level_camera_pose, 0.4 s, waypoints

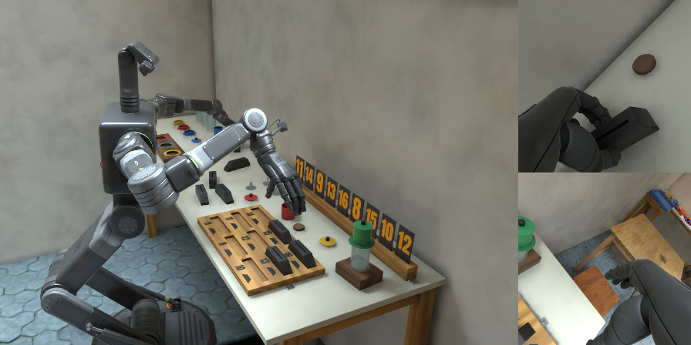R 64 558 1100, 1 100 1, 72 0 -70, 96, tips 15 -12 123, 21 106 124, 4 106 125, -13 107 122, -28 104 102. L -129 818 2289, 0 100 0, -97 0 -25, 30, tips 15 -22 125, 23 -67 125, 6 -67 126, -10 -40 66, -22 -39 60. Base. Camera 850, 0 40 92, 100 1 0
R516640525501600501572500430096t500500500i500500500m500500500r500500500l500500500 L468705822500600500403500475030t500500500i500500500m500500500r500500500l500500500 B500500500

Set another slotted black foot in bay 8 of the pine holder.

L468704822500600500403500475013t502480495i499510498m499506497r500499495l502499496
